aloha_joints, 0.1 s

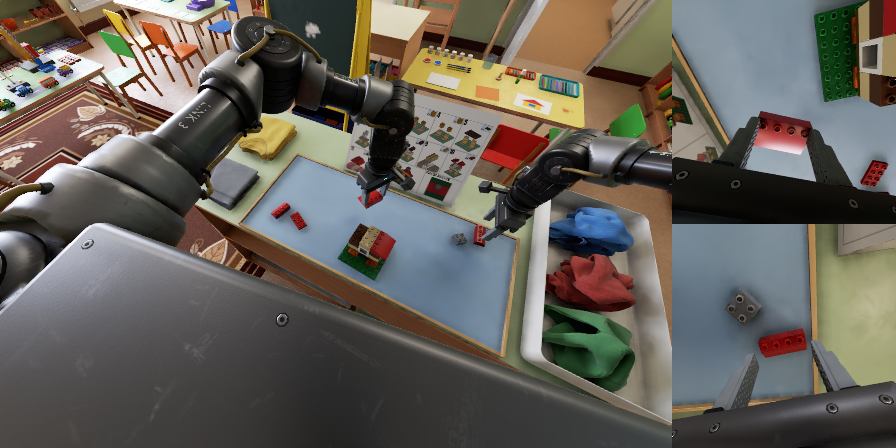R joints 95 30 -126 83 -57 8 -124, 584 -304 72, 0 0 -100, 100 -3 0, 63. L joints 93 3 -111 82 -69 5 40, 552 47 113, 1 0 -100, -77 63 -1, 56. Torso joints 726. Base. Camera 128 21 665, 47 16 -87, 33 -95 0
[1.623, 0.058, -1.941, 1.426, -1.205, 0.083, 0.691, 0.51, 1.654, 0.525, -2.191, 1.446, -0.998, 0.134, -2.172, 0.57, 0.726, 0.000, 0.000, 0.000]

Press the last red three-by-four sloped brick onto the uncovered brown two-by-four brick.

[1.705, 0.092, -1.920, 1.649, -1.226, 0.097, 1.004, 0.42, 1.657, 0.526, -2.191, 1.449, -1.000, 0.135, -2.171, 0.57, 0.724, 0.000, 0.000, 0.000]
